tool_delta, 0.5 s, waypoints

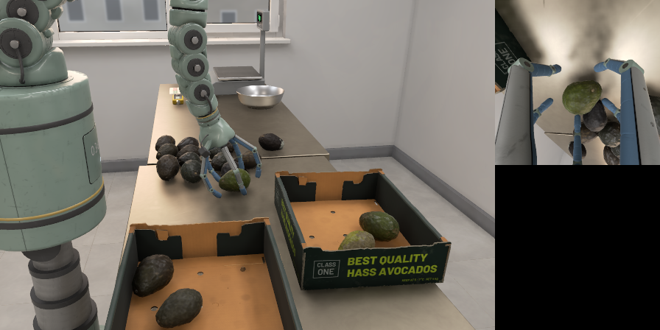R -30 497 1059, 32 93 17, -35 -5 94, 110, tips 0 -61 191, 59 -19 191, 36 49 191, -36 50 191, -58 -19 192. Camera 534, 0 39 92, 100 0 0

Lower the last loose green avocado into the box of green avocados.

R500499505500500500481t500510500i490504500m494492500r506492500l509503500
